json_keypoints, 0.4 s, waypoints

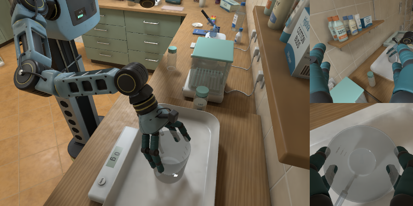R 637 -476 152, 52 -21 -83, -38 -92 0, 104, tips 19 -58 131, 19 61 131, -19 55 132, -19 -53 133. L 492 41 508, 68 -73 -7, -73 -65 -22, 112, tips 19 66 131, 19 -66 131, -19 -66 131, -19 66 131. Camera 690 -776 604, -22 70 -68, 95 30 0
{"right": {"points": [574.7, -450.2, 251.4, 660.8, -418.6, 152.3, 613.3, -532.7, 151.8], "thumb": [18.9, -58.4, 131.0], "index": [18.6, 61.3, 131.0], "middle": [-18.6, 54.6, 132.3], "ring": [-18.6, -53.2, 132.6]}, "left": {"points": [410.6, 128.7, 516.6, 444.2, -1.9, 493.3, 539.8, 83.8, 522.4], "thumb": [18.6, 66.1, 131.0], "index": [18.6, -66.2, 131.0], "middle": [-18.6, -66.2, 131.0], "ring": [-18.6, 66.2, 131.0]}}

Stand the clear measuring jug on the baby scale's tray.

{"right": {"points": [574.3, -449.0, 244.7, 657.6, -424.2, 145.7, 615.8, -524.8, 145.2], "thumb": [18.6, -41.3, 133.7], "index": [18.6, 34.2, 134.6], "middle": [-18.6, 31.0, 133.8], "ring": [-18.6, -30.7, 134.0]}, "left": {"points": [410.0, 129.5, 516.6, 443.6, -1.2, 493.5, 539.2, 84.6, 522.7]}}
